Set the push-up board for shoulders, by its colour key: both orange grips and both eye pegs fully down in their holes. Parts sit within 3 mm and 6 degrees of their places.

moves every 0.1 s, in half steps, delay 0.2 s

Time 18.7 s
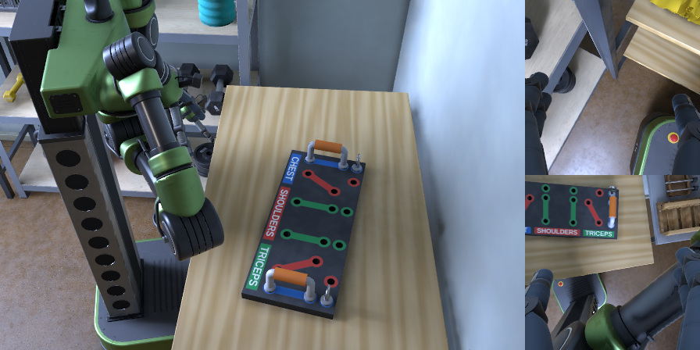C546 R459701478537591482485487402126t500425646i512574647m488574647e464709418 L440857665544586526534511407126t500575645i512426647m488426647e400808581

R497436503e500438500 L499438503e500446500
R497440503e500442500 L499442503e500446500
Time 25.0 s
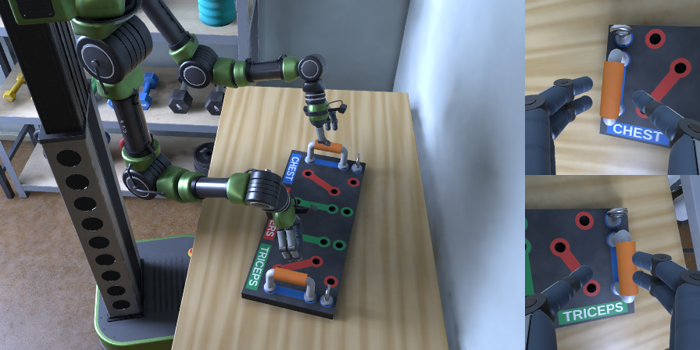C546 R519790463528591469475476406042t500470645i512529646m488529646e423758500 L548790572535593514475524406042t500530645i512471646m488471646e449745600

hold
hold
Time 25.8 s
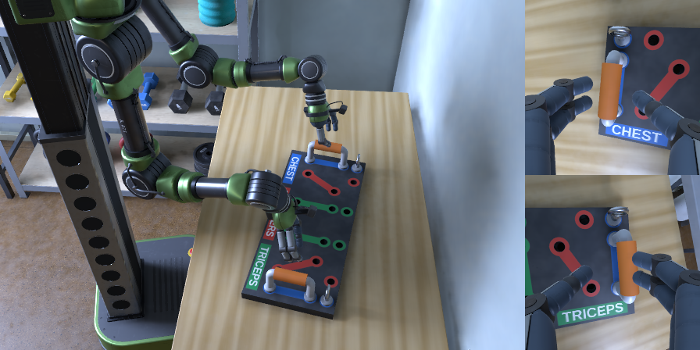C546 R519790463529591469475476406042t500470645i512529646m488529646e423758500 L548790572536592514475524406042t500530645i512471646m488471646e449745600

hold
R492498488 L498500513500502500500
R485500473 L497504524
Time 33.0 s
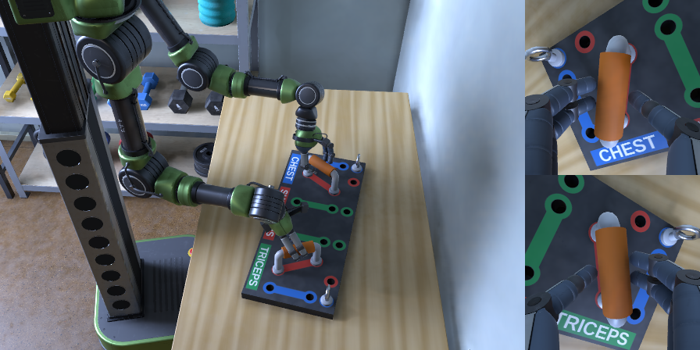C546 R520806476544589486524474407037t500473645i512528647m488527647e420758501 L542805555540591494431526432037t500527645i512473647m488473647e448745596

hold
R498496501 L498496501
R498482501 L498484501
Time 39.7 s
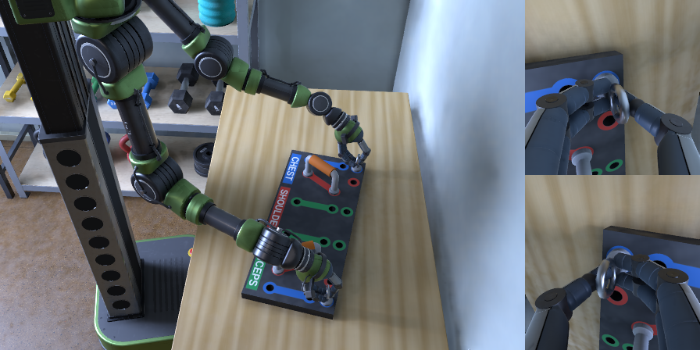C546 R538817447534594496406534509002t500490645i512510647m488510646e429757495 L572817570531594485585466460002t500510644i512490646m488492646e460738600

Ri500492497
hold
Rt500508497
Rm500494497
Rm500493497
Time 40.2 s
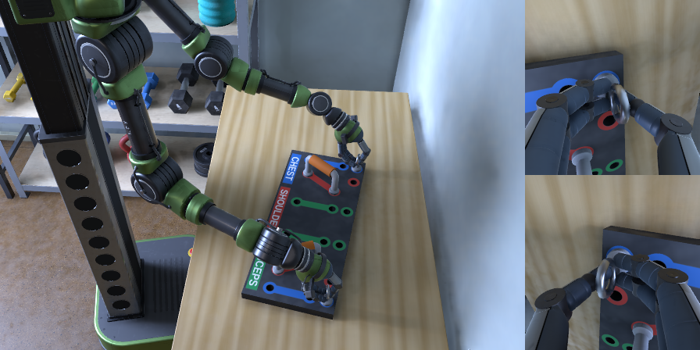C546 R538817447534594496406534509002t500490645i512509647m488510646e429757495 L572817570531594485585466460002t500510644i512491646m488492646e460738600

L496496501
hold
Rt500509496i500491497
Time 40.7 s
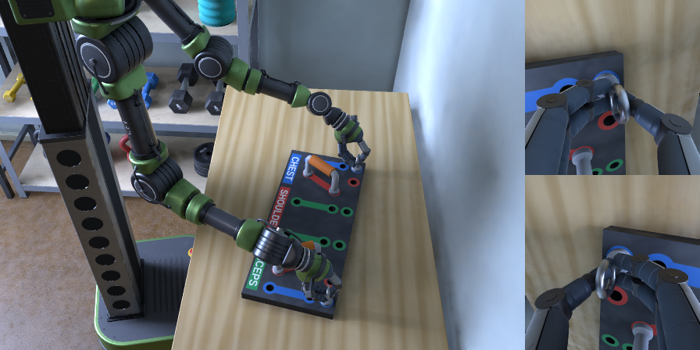C546 R538817447534594496406534509002t500490645i512509647m488510646e429757495 L572817570531594485585466460002t500510644i512491646m488492646e460738600

hold
hold
R498490501 L498488501
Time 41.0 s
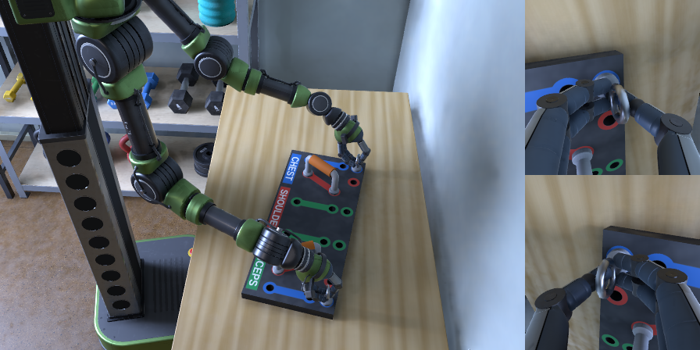C546 R538817447534594496406534509002t500490645i512509647m488510646e429757495 L572817570531594485585466460002t500510644i512491646m488492646e460738600

R498480501 L496478501
R498468501 L496468501
R497460503 L496460499
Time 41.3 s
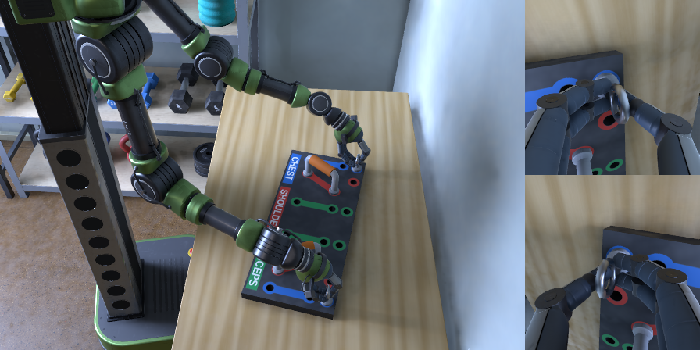C546 R538816447534594496406534509002t500490645i512509647m488510646e429757495 L572816570531594485585466460002t500510644i512491646m488492646e460738600

R500458513502502499500 L495458491
R505462528502502499500 L490462476497498499500
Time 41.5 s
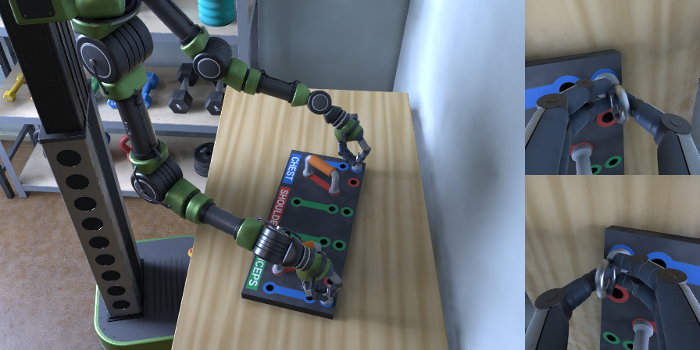C546 R538814447534594496406534508002t500490645i512509647m488510646e429757495 L572814570531594485585466460002t500510644i512491647m488492646e458740600

R512472557503504497500 L481472447496496499500
R520482580504506494500 L475482424493494498500
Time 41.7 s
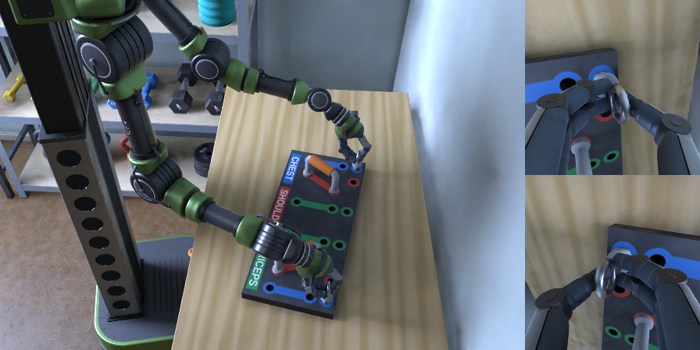C546 R538811448534594497406534509002t500490645i512509647m488510646e429757496 L572810570531594485585466460002t500510644i512491646m488492646e457740600

R517498579504506494500 L473496425
R514506563504506494500 L479506442495496497500
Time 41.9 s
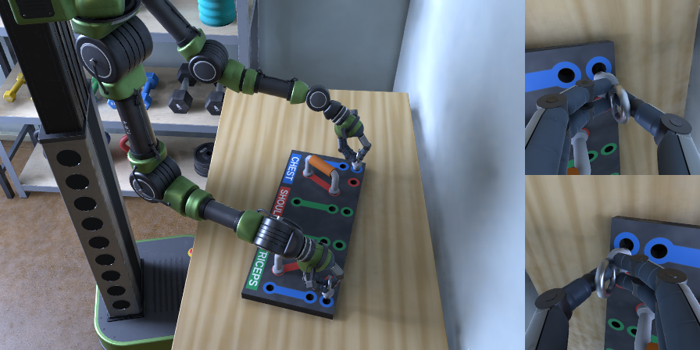C546 R540808452534594497407534510002t500490645i512509647m488510646e427758497 L570808565532594485585465462002t500510644i512491646m488492646e455741598

R506508538 L487508466
hold
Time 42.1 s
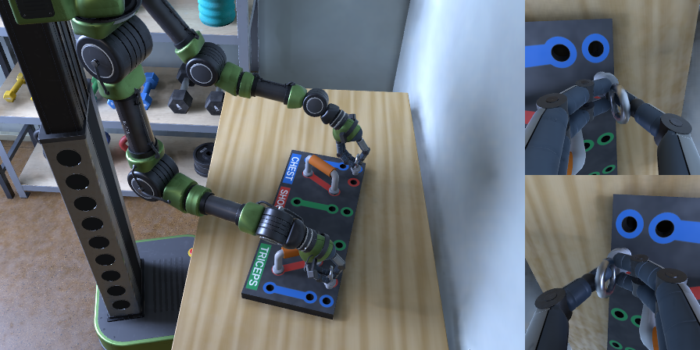C546 R541808459536593497407536513002t500490645i512509647m488510646e426758498 L568808559532593484586464463002t500510644i512491646m488492646e454742596

hold
hold
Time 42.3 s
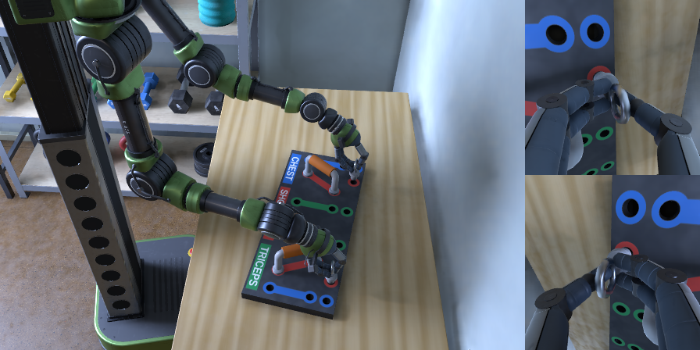C546 R542809462537593498408537514002t500490645i512509647m488510646e425758499 L568809556533593483586463464002t500510644i512491646m488492646e454742595

hold
R498502501496500501500 L498502501498500501500
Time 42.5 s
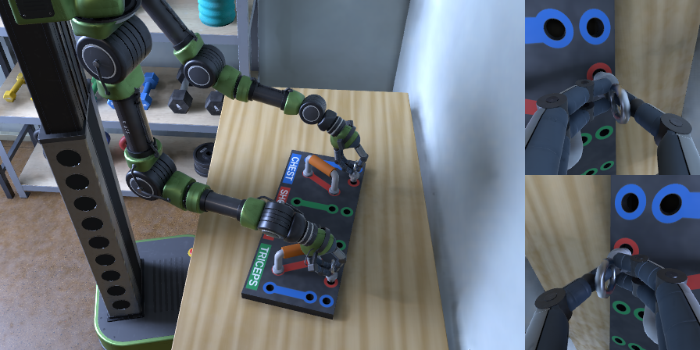C546 R542809462537593498408537514002t500490645i512509647m488510646e425758499 L568809555533593483586463465002t500510644i512491646m488492646e454742595

R501504502492500502500 L499506503496500501500
R501508502 L499510503
R499512503 L499512503
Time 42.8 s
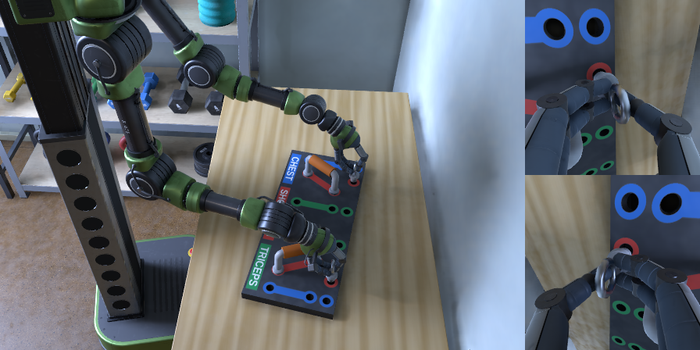C546 R542810462537593497408537514002t500490645i512509647m488510646e425758499 L568810555533593483586463465002t500510644i512491646m488492646e454742595

R498516501 L498516501
R496520501500502500500 L498520501
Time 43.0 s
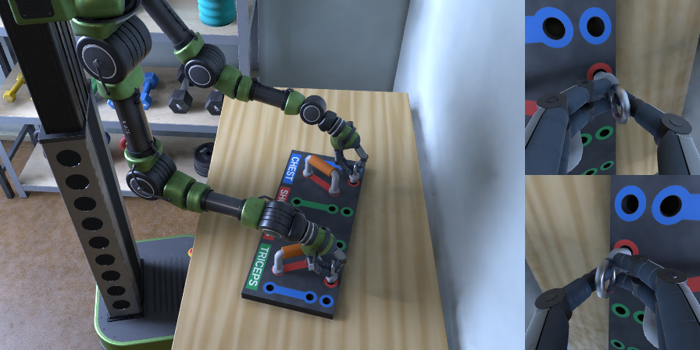C546 R542811462536593495408536513002t500490645i512509647m488510646e426758499 L568811555532593482586463465002t500510644i512491646m488492646e454741595

R498524501504506499500 L496524501
R496526501508510498500 L496524501
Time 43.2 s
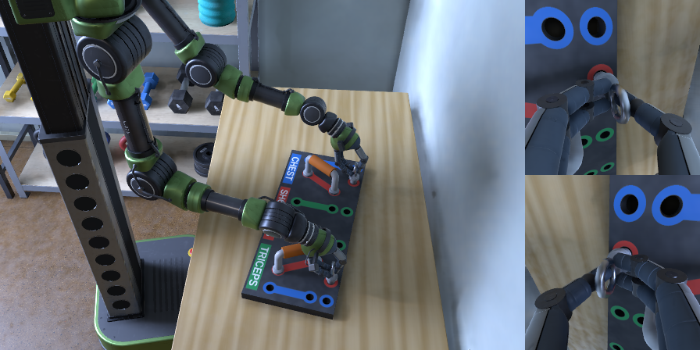C546 R542812462536593495408536513002t500490645i512509647m488510646e426758499 L568812555532593481586463465002t500510644i512491646m488492646e455741595

R498520501511514496500 L496520501500498500500
R496514501514514498500 L498512501
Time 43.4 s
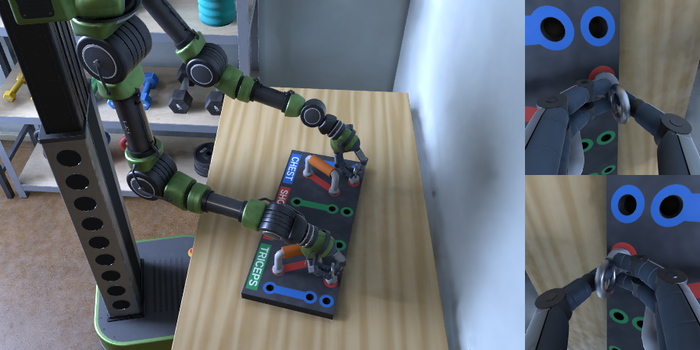C546 R542814462536593495408536515002t500490645i512509647m488510646e426758499 L568814555532593481586463465002t500510644i512491646m488492646e456740595

R498506501 L498506501500498500500
R498502501506506498500
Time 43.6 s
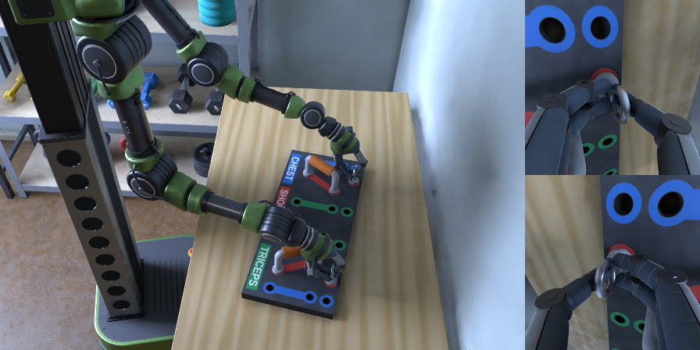C546 R542816462536593497409536520002t500490645i512509647m488510646e426758499 L568816555532593482586463466002t500510644i512491646m488492646e457739594

Rt500507497
Lt500493497i500509496
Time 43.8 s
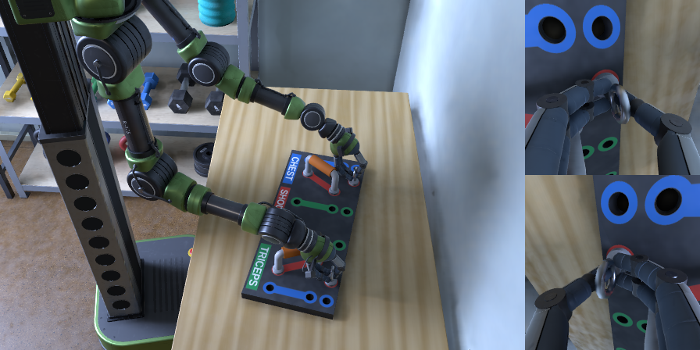C546 R542817462537593499410536523002t500490645i512509647m488510646e426758499 L568817555532593482586463466002t500510644i512491646m488492646e457739594

Rt500508497i500491496m500492497
R499500503
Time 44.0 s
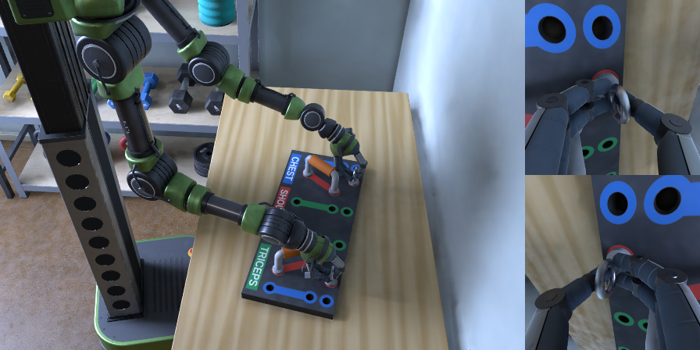C546 R542817462537593499410536524002t500490645i512509647m488509646e426758499 L568817555533593482586463466002t500510644i512491646m488492646e457739594

Rt500504498i500496498m500496498 Lt500496499i500504498m500503499
Rt500501500i500500501m500501500 Lt500499500i500500501m500500501
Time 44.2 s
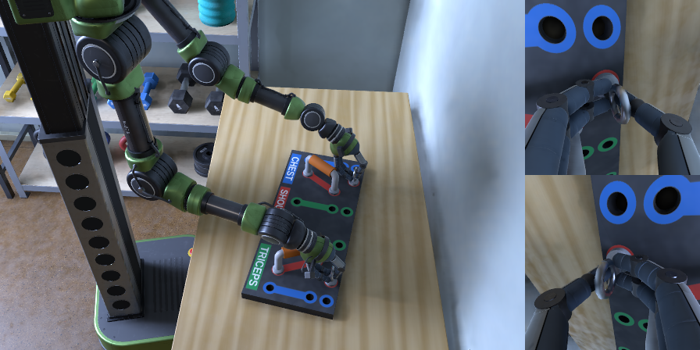C546 R542817462537593499410536524002t500490645i512509647m488509646e426758499 L568817555532593482587463466002t500511644i512491646m488492646e457739594

Rt500499500i500502500m500502500 Lt500501500i500498500m500498500
Rt500497500i500503500m500503500 Lt500503500i500497500m500497500
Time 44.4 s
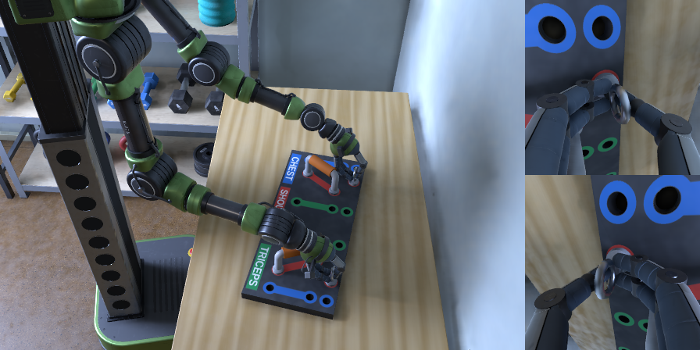C546 R542817462537593499410536524002t500489645i512509646m488509646e426758499 L568817555533593482587463466003t500511645i512491646m488491646e457739594

Rt500496500i500504500m500504500 Lt500504499i500496499m500496499
Rt500492500i500509500m500508500 Lt500507500i500492500m500492500
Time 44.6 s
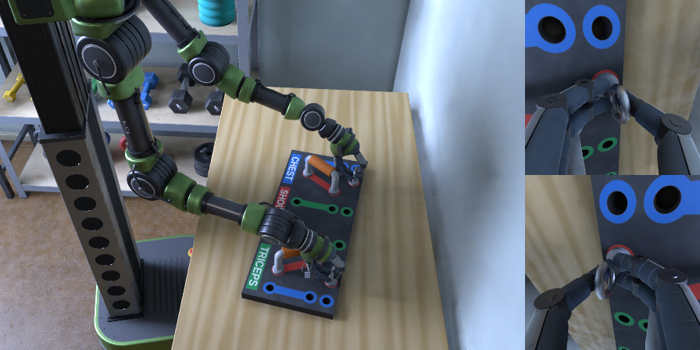C546 R542817462537593499410536524005t500488645i512510647m488511646e426758499 L568817555533593482587463466005t500512645i512489647m488490646e457739594

Rt500491500m500506501 Lt500508500
Rt500495500 Lt500505501
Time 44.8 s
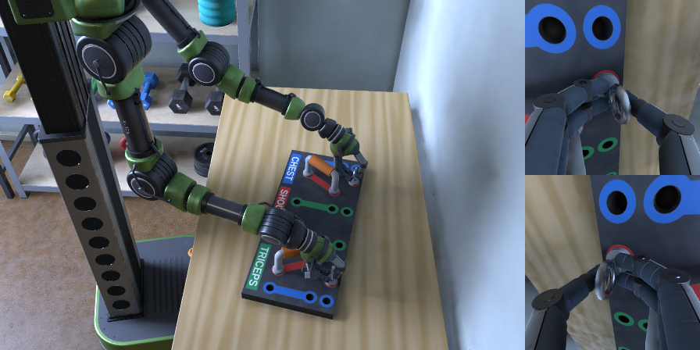C546 R542817462537593499410536524010t500486645i512512647m488513646e426758499 L568817555532593482587463466010t500514644i512487646m488488646e457739594

Rm500502500 Lt500502501
hold
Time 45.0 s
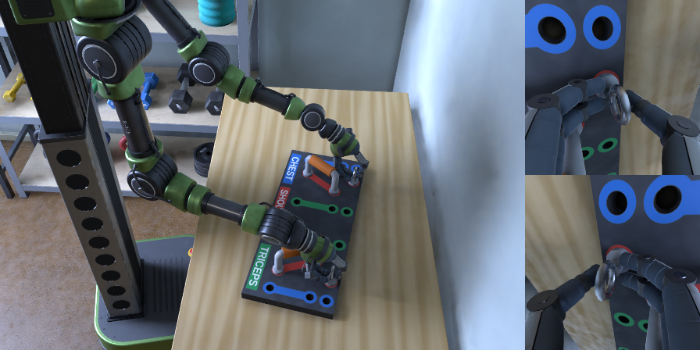C546 R542817462537593499410536524020t500480645i512518647m488517646e426758499 L568817555532593482587463466020t500519645i512482647m488483646e457739594

R498490501m500501500 L496490501m500499500
R498476501 L496474501
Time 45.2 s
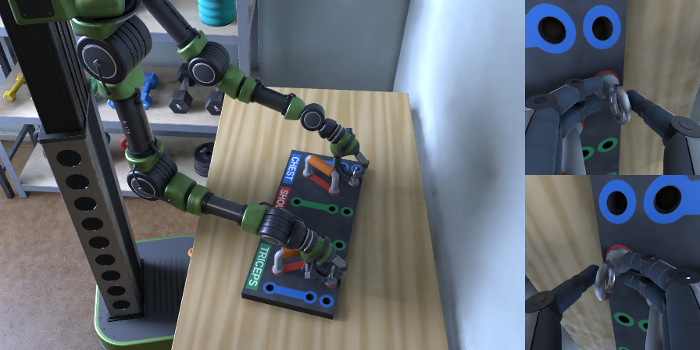C546 R542817462537593499410536524022t500479645i512519647m488518646e426758499 L568817555532593482587463466022t500520645i512481647m488482646e457739594

R498456501 L496454501
R496438501 L496438501
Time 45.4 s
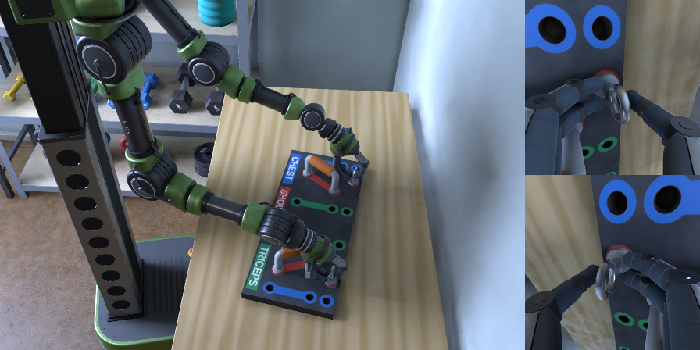C546 R542816462537593499410536524023t500479645i512519647m488519646e426758499 L568816555532593482587463466022t500520645i512481647m488482646e457740594

R494422502t500492500i500508500m500509500 L497422503t500508500i500491500m500491500
R492412502499500498500t500487500i500513500m500513500 L493414504499500498500t500513500i500487500m500487500
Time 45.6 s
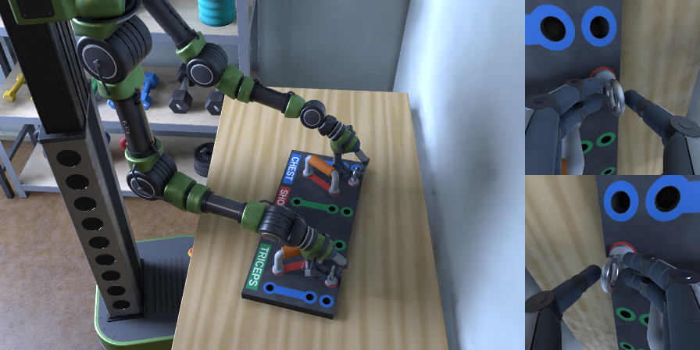C546 R542812462537593499410536524023t500479645i512519647m488519647e425758499 L568812555533593482586463466022t500520645i512481647m488481646e455741595

R484406503498500494500t500489500 L484408509498500494500
R472404503497500490500 L473406515496500489500
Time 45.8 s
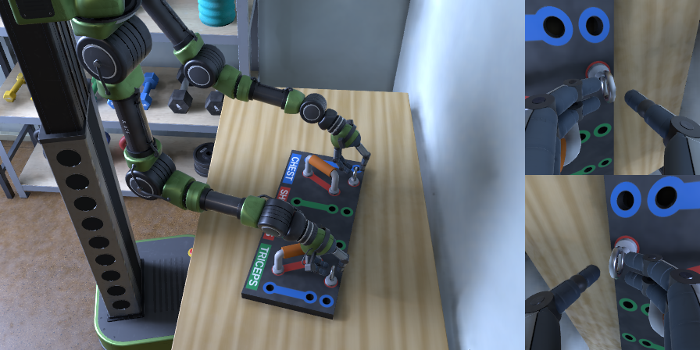C546 R542805462537593499410537524035t500473645i512525647m488525647e425758499 L568805555533593482586463466035t500527646i512474647m488475646e452743596

R453408503498500486500 L457410524495500485500
R434418505496500482500 L441418532494500483500
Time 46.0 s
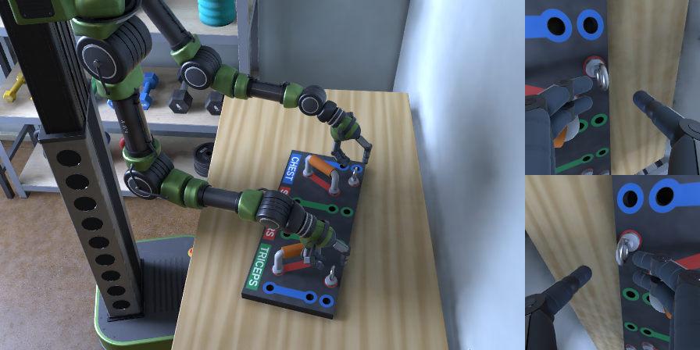C546 R540797462539592498411539524046t500468645i512531647m488531647e422758500 L566797556535592481585461466046t500533646i512469647m488469646e449745597

R428434505497500484500 L436436536495500485500
R432454503496500487500 L440456534496500487500
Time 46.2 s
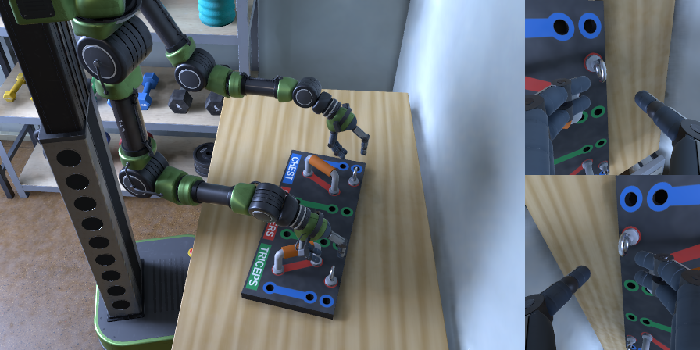C546 R536790462543590498413543524048t500467645i512532647m488532647e417758502 L563790558539590480584456467048t500533646i512468647m488469646e442749599

R448472502497500490500 L456474527
L473488515
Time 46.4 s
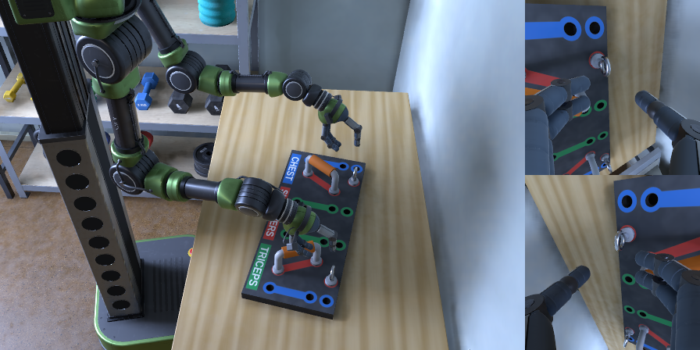C546 R530786462547588497415547523048t500467645i512532647m488532647e411758505 L557786561543588479582452468048t500533646i512468647m488468646e436752601

hold
hold
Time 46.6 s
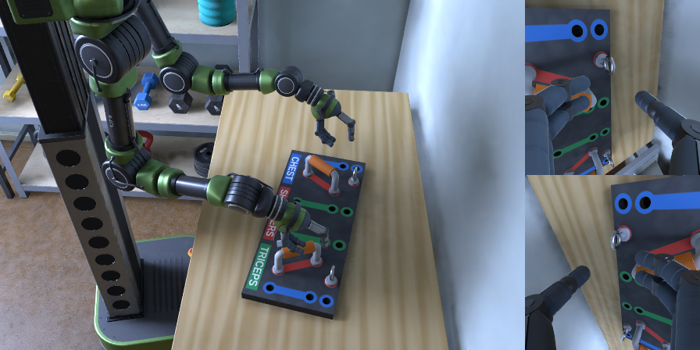C546 R527784463549587496416549523048t500467645i512532647m488532647e408757507 L554785563544587478581451468048t500533646i512468647m488468646e432753602

hold
R496498501
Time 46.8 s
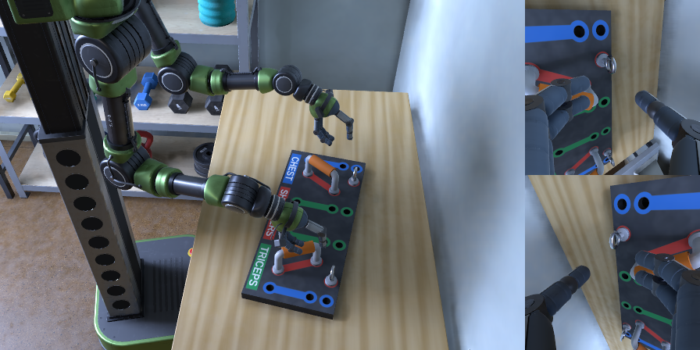C546 R527784462549587496416549523048t500467645i512532647m488532647e408757507 L554785563544587478581451468048t500533646i512468647m488468646e432753603

hold
hold
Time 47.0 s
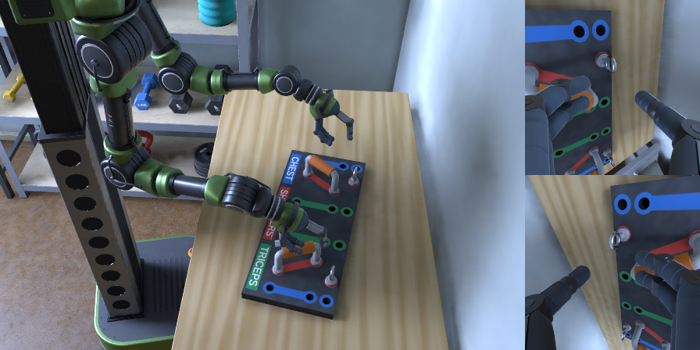C546 R527784462549587496416549523048t500467645i512532647m488532647e408757507 L554785563544587478581451468048t500533646i512468647m488468646e432753603

R496500501
R496500501
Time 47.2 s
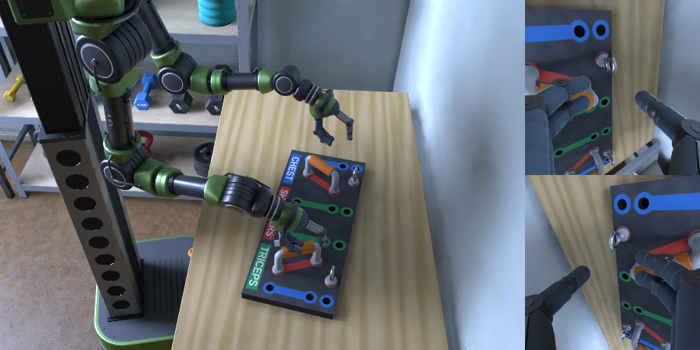C546 R527784463549587496416549523048t500467645i512532647m488532647e408757507 L554785563544587478581451468048t500533646i512468647m488468646e432753603

hold
R496498501
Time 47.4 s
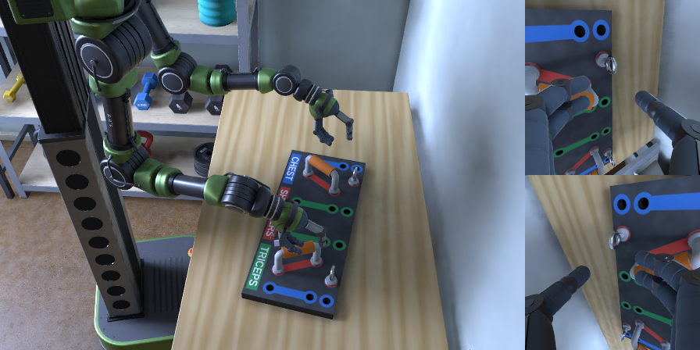C546 R527784463549587496416549523048t500467645i512532647m488532647e408757507 L554785563544587478581451468048t500533646i512468647m488468646e432753603

hold
R496498501
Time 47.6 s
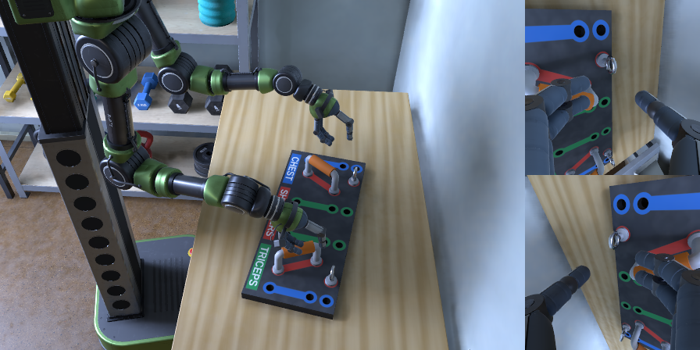C546 R527784463549587496416549523048t500467645i512532647m488532647e408757507 L554785563544587478581451468048t500533646i512468647m488468646e432753603

hold
hold
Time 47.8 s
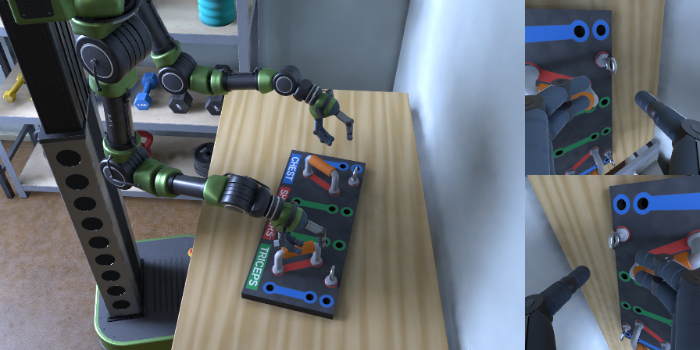C546 R526784463549587496416549523048t500467645i512532647m488532647e407757507 L554785563544587478581451468048t500533646i512468647m488468646e432753603

hold
hold
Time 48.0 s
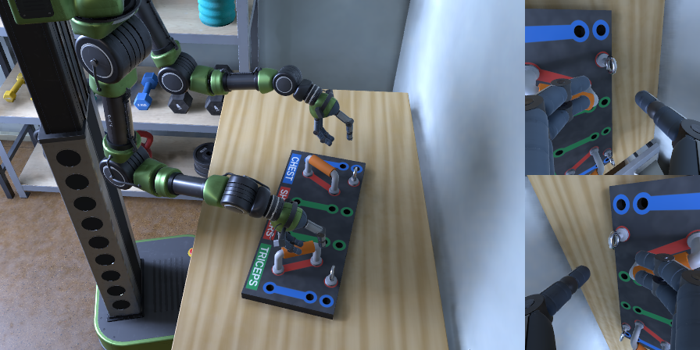C546 R526784463549587496416549523048t500467645i512532647m488532647e407757507 L554785563544587478581451468048t500533646i512468647m488468646e432753603

hold
hold
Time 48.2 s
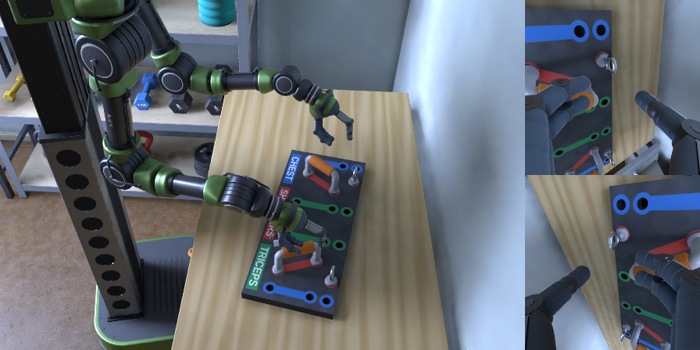C546 R526784463549587496416549523048t500467645i512532647m488532647e407757507 L554785563544587478581451468048t500533646i512468647m488468646e432753603

done
